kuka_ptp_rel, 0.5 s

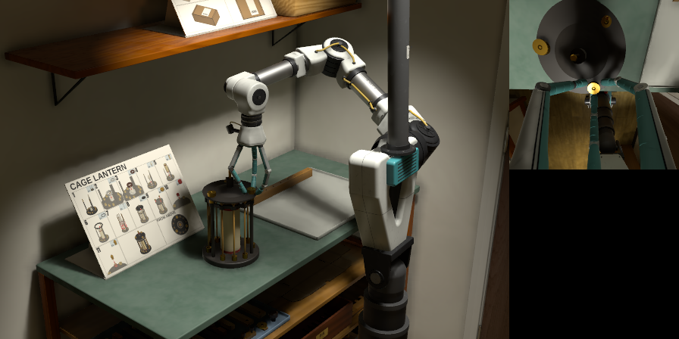R joints 125 17 -106 99 -62 80 17, 428 62 234, 0 0 -100, -52 -86 0, 31, tips 0 -22 199, 19 11 200, -19 11 200. Torso joints 300. Base. Camera -777 1592 1108, 57 -73 -38, -79 -61 0

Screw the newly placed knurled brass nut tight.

PTP_REL {A1 -5.81, A2 0.52, A3 7.22, A4 -0.55, A5 -4.84, A6 5.84, A7 -58.07}
GRIP(31.6)
SET_torso({t1 -1.2})
